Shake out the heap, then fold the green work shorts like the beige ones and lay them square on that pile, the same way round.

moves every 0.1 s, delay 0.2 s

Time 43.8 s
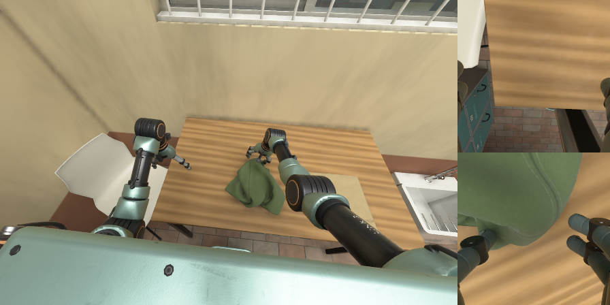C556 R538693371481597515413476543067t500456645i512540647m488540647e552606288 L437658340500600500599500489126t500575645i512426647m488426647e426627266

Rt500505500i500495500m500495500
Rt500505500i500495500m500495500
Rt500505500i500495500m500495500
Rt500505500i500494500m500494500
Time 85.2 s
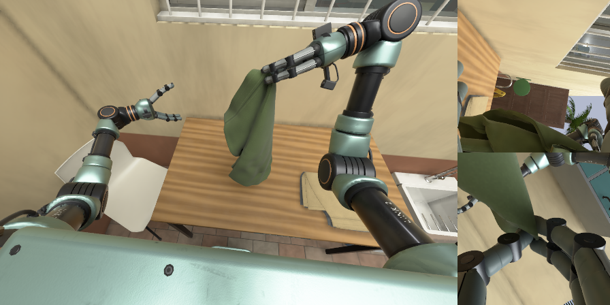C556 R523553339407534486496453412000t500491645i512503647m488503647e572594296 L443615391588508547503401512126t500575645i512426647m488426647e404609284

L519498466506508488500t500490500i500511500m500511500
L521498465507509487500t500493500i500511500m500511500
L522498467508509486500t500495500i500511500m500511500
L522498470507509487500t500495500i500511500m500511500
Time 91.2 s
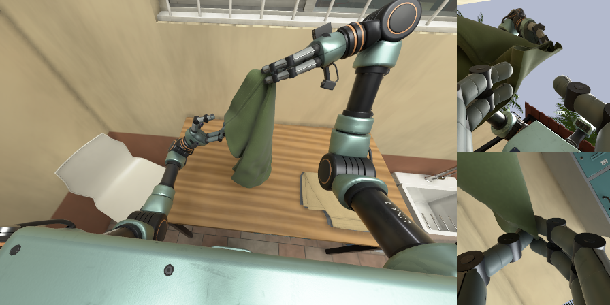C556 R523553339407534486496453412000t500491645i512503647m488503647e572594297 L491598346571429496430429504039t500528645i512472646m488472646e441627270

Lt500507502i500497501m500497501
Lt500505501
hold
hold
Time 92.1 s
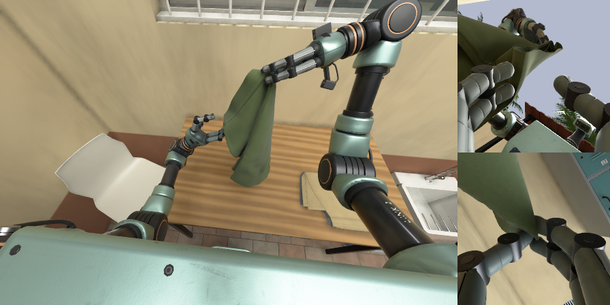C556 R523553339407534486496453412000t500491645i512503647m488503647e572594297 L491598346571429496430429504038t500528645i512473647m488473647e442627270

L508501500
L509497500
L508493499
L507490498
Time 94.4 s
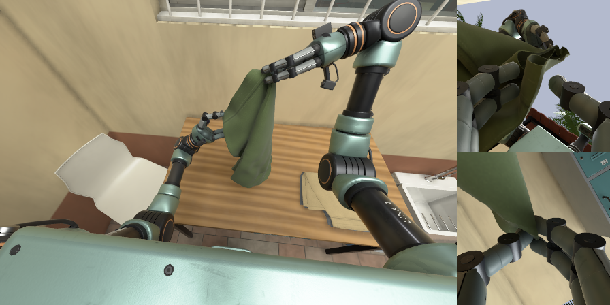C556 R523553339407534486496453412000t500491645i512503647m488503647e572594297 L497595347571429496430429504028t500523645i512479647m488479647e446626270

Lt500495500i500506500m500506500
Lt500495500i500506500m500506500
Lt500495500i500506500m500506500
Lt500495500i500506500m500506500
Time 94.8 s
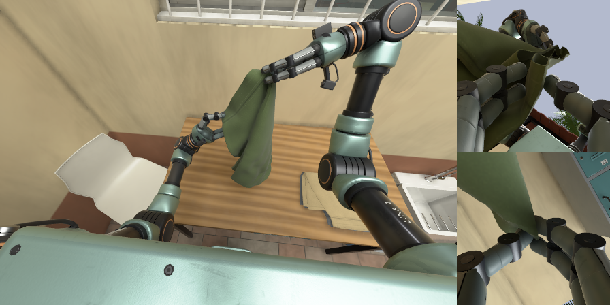C556 R523553339407534486496453412000t500491645i512503647m488503647e572594297 L497595347571429496430429504015t500517645i512485647m488485647e446626270

Lt500495500i500506499m500506499
Lt500495500i500506499m500506499
Lt500495500i500506500m500506500
Lt500494500m500506500
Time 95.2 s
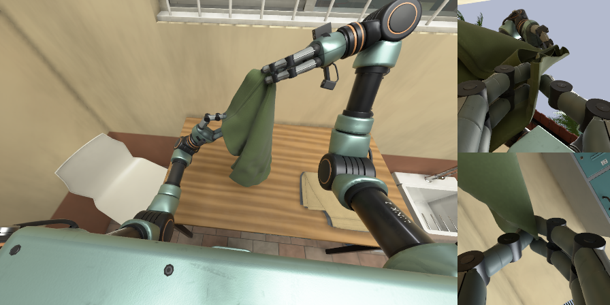C556 R523553339407534486496453412000t500491645i512503647m488503647e572594297 L497595347571429496430429504002t500511646i512493647m488492647e446626270

Lt500493499i500506499m500506499
Lt500488495i500509496m500509496
Lt500479489i500517491m500517491
Lt500473484i500522488m500522488
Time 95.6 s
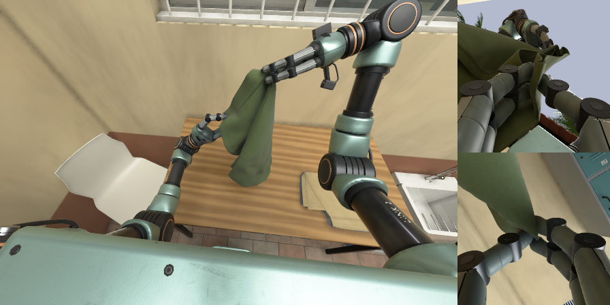C556 R523553339407534486496453412000t500491645i512503647m488503647e572594297 L497595347571429496430429504000t500510647i512495648m488495648e446626270

hold
hold
hold
hold
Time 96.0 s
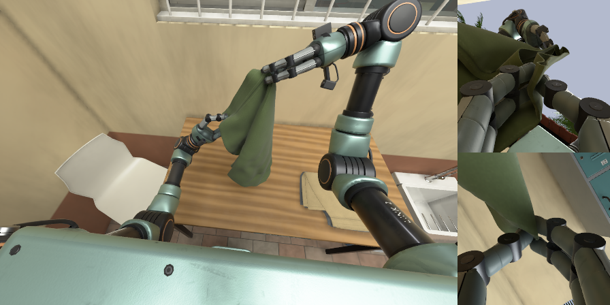C556 R523553339407534486496453412000t500491645i512503647m488503647e572594297 L497595347571429496430429504000t500508646i512496647m488496647e446626270

hold
hold
hold
hold
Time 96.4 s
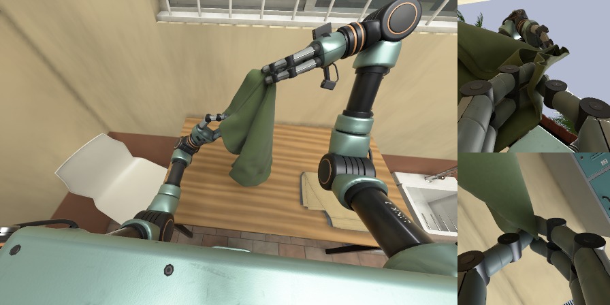C556 R523553339407534486496453412000t500491645i512503647m488503647e572594297 L497595347571429496430429504000t500508646i512496647m488496647e446626270

hold
hold
hold
hold
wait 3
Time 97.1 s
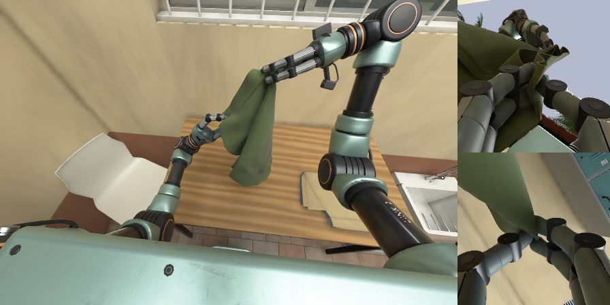C556 R523553339407534486496453412000t500491645i512503647m488503647e572594297 L497595347571429496430429504000t500508646i512496647m488496647e446626270

hold
hold
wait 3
R501500499500502500500 L497496499503499501500
R502500500500503500500 L495492500505497502500
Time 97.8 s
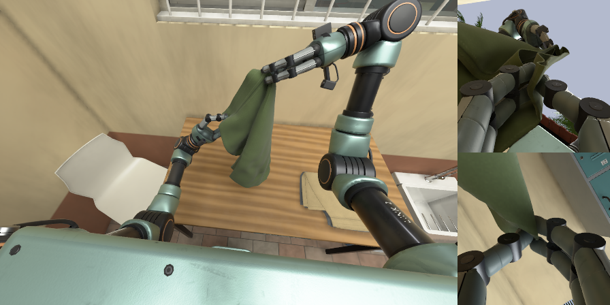C556 R523553339407534486496453412000t500491645i512503647m488503647e572594297 L497595347571429496430429504000t500508646i512496647m488496647e446626270

R503501500500504500500 L493488500508494504500
R504502501500505500500 L492486501509492505500
R504502501500506500500 L491485501510491505500
R504502501500506500500 L492485501511491505500
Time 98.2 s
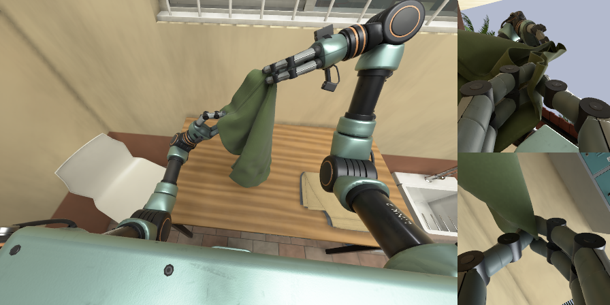C556 R524554340406534490492453412000t500491645i512503647m488503647e573595296 L495592347574433495433426494000t500508646i512496647m488496647e444626271

R504502501500506500500 L492485501511492505500
R504502502500506500500 L493484502511492505500
R504503502500506500500 L494484502511491505500
R504503501500506500500 L494484501511491505500
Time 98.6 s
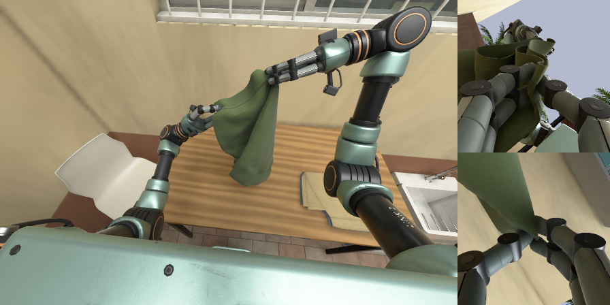C556 R526555342406534498485453413000t500491645i512503647m488503647e576597293 L492587348579439494439424477000t500508646i512496647m488496647e439626272

R504502501500506500500 L494485500510492505500
R504502501501506500500 L495485501510491505500
R503502501501506500500 L496485501511491505500
R503502501500506499500 L496484501511492505500
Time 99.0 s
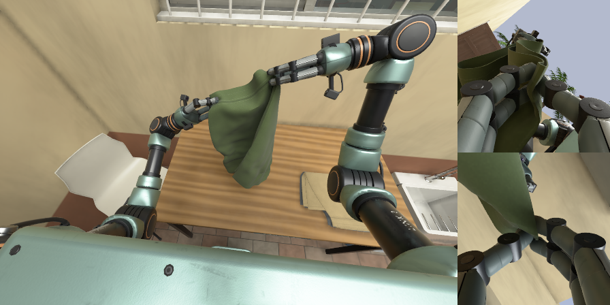C556 R528557343406534507476453415000t500491645i512503647m488503647e578600291 L490580350585447496451425456000t500508646i512496647m488496647e433625273

R503502502500506500500 L497484501510492504500
R503503502500506500500 L497485501510491505500
R503502502500506500500 L498484501511491505500
R502502501500506500500 L499484501511491505500
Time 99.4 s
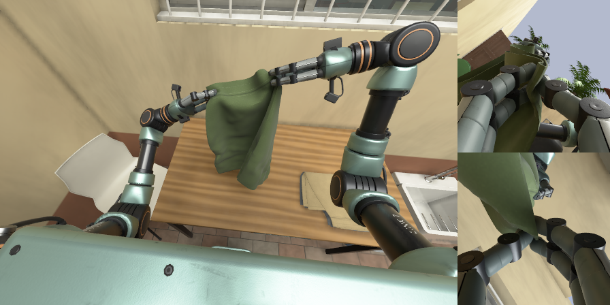C556 R529558345407534516469453417000t500491645i512503647m488503647e581602288 L488574351588453499463430439000t500508646i512496647m488496647e429624275

R502503501500506500500 L499484501510492505500
R502503502500506500500 L499484500510492505500
R501502503500507500500 L500483501511493506500
R501503503500507500500 L501482501512495506500
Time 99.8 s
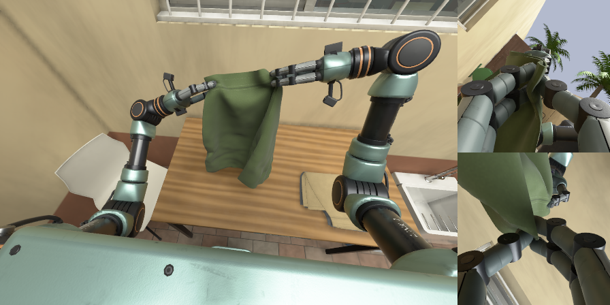C556 R530560347409534524462453421000t500491645i512503647m488503647e582604286 L488568352592460504476439425000t500508646i512496647m488496647e425622277

R501503503500508500500 L502480502512497507500
R501504503500508500500 L503479503512497508500
R501504503500508500500 L504479503511498508500
R501503503500508500500 L505479502511498508500
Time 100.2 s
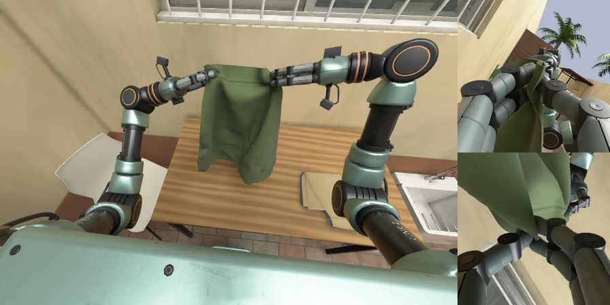C556 R531561349412534532454453425000t500491645i512503647m488503647e582606283 L489562353595468504486450415000t500508646i512496647m488496647e423619282

R501503503500508499500 L506478503512498508500
R501504503500508500500 L508478503512498508500
R501504503500508500500 L509479503512498508500
R502504503500509500500 L510478503512497508500
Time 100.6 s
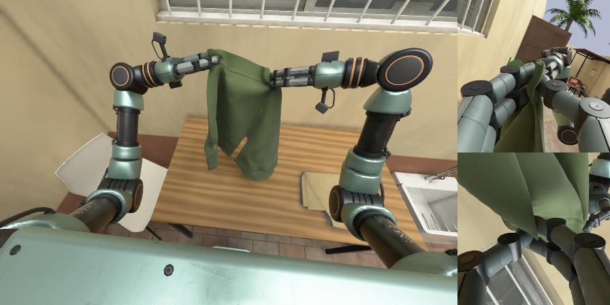C556 R531564351417534544445453431000t500491645i512503647m488502647e581609281 L491552355598480502495466406000t500507646i512496647m488496647e424613290

R501503503500509500500 L511478503512497509500
R501503502500508500500 L511478503511498509500
R501504503500508500500 L512478504511498508500
R501504503500508499500 L513479503511498507500
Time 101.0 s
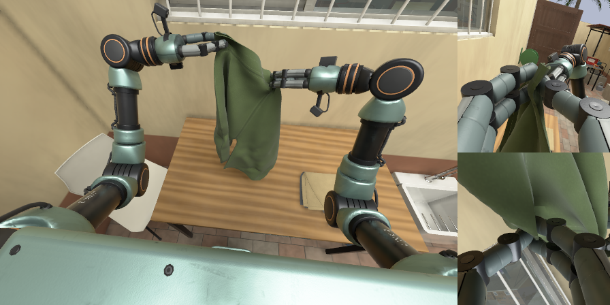C556 R532566353422534553437452438000t500491645i512503647m488502647e578612278 L495545357600491503501481402000t500507646i512496647m488496647e429607299

R501503502500506499500 L511482502510498506500
R501502500500504500500 L508487501507498505500
L504492499
hold
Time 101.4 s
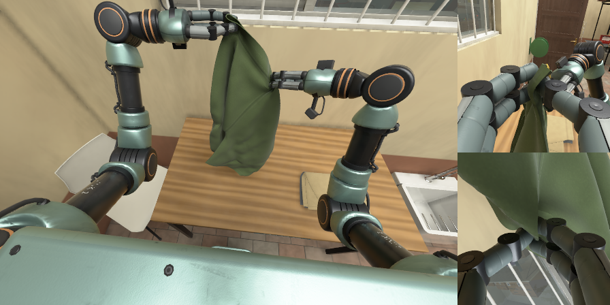C556 R532567355428534561431453445000t500491645i512503647m488502647e574614277 L500537359600501505505496400000t500507646i512496647m488496647e435599307

R500499499
hold
L499498499501500500500
hold
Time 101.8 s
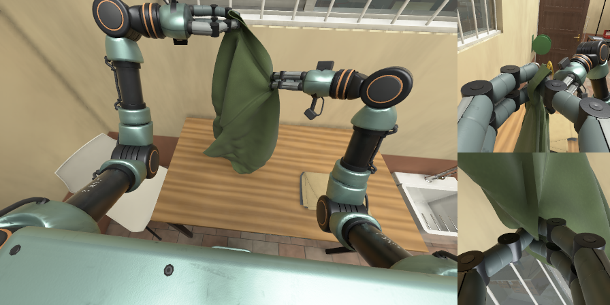C556 R532568355429534562430452446000t500491645i512503647m488502647e573615276 L501536359600503506506499400000t500507646i512496647m488496647e437597308

L500498498
hold
hold
hold
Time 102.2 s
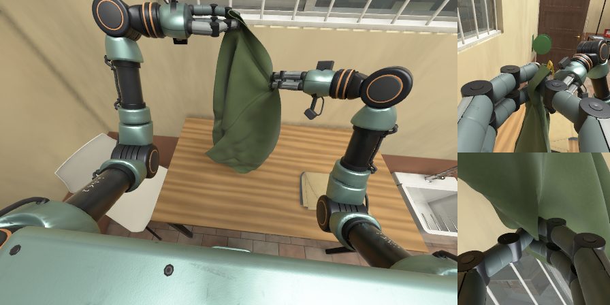C556 R532568355429534562430452446000t500491645i512503647m488502647e573615276 L501536360600504506506500400000t500507646i512496647m488496647e437597308

hold
hold
hold
hold
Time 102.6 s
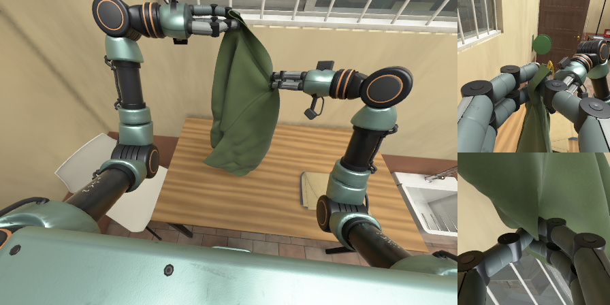C556 R532568355429534562430452446000t500491645i512503647m488502647e573615276 L501536360600504506506500400000t500507646i512496647m488496647e437597308

hold
hold
hold
hold
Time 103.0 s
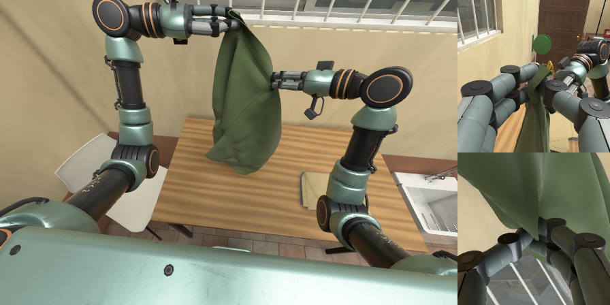C556 R532568355429534562430452446000t500491645i512503647m488502647e573615276 L501536360600504506506500400000t500507646i512496647m488496647e437597308

hold
hold
hold
hold
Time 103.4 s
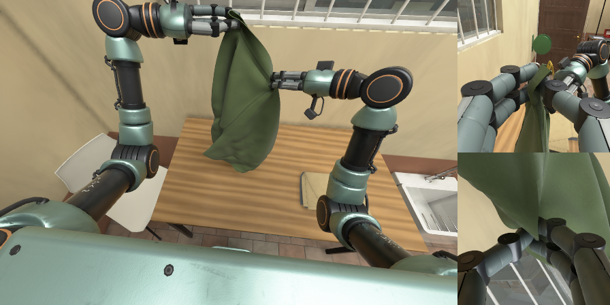C556 R532568355429534562430452446000t500491645i512503647m488502647e573615276 L501536360600504506506500400000t500507646i512496647m488496647e437597308

hold
hold
hold
hold
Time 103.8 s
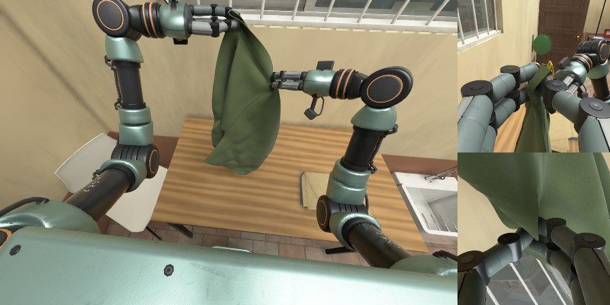C556 R532568355429534562430452446000t500491645i512503647m488502647e573615276 L501536360600504506506500400000t500507646i512496647m488496647e437597308

hold
hold
hold
hold
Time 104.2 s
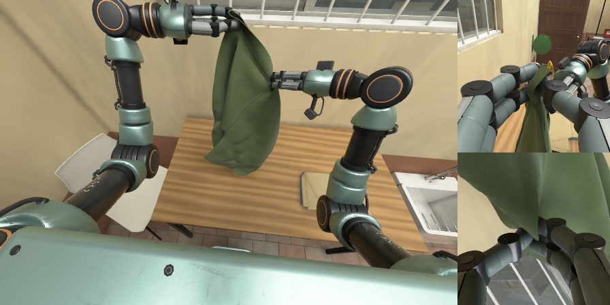C556 R532568355429534562430452446000t500491645i512503647m488502647e573615276 L501536360600504506506500400000t500507646i512496647m488496647e437597308

hold
hold
hold
hold
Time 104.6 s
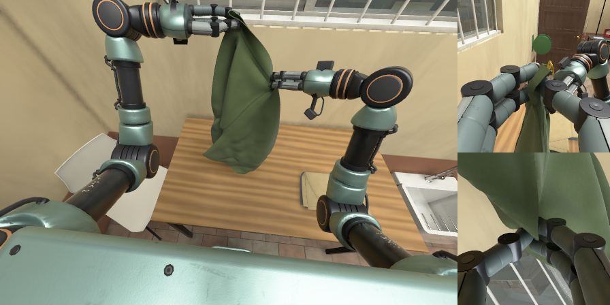C556 R532568355429534562430452446000t500491645i512503647m488502647e573615276 L501536360600504506506500400000t500507646i512496647m488496647e437597308

hold
hold
hold
hold
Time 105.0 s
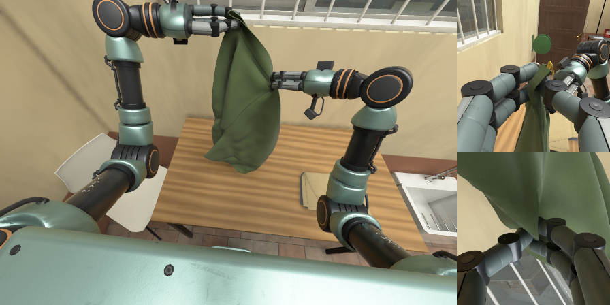C556 R532568355429534562430452446000t500491645i512503647m488502647e573615276 L501536360600504506506500400000t500507646i512496647m488496647e437597308

hold
hold
hold
hold
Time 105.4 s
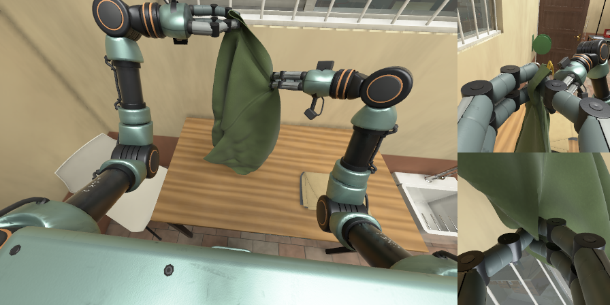C556 R532568355429534562430452446000t500491645i512503647m488502647e573615276 L501536360600504506506500400000t500507646i512496647m488496647e437597308

hold
hold
hold
hold
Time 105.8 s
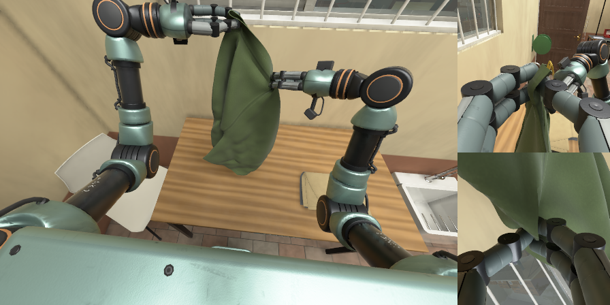C556 R532568355429534562430452446000t500491645i512503647m488502647e573615276 L501536360600504506506500400000t500507646i512496647m488496647e437597308

hold
hold
hold
hold
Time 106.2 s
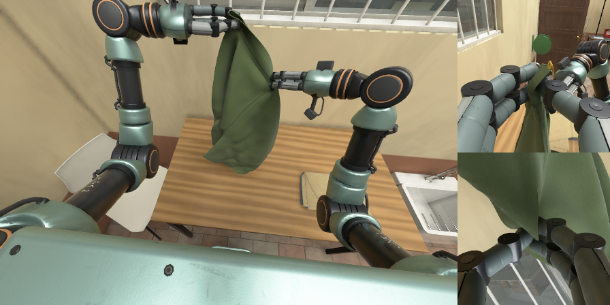C556 R532568355429534562430452446000t500491645i512503647m488502647e573615276 L501536360600504506506500400000t500507646i512496647m488496647e437597308

hold
hold
hold
hold
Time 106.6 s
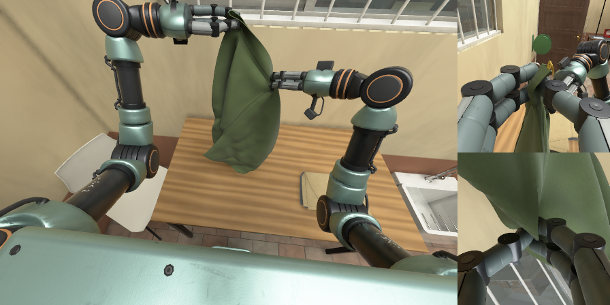C556 R532568355429534562430452446000t500491645i512503647m488502647e573615276 L501536360600504506506500400000t500507646i512496647m488496647e437597308

hold
hold
Rt500519489i500485491m500485491
Rt500501497i500504498m500504498
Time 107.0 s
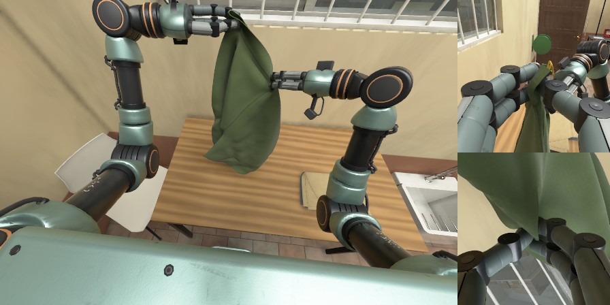C556 R532568355429534562430452446000t500491645i512503647m488502647e573615276 L501536360600504506506500400000t500507646i512496647m488496647e437597308

Rt500480500i500524500m500524500
Rt500477501i500530500m500530500
Rt500472502i500529500m500527501
Rt500485500i500517499m500518499
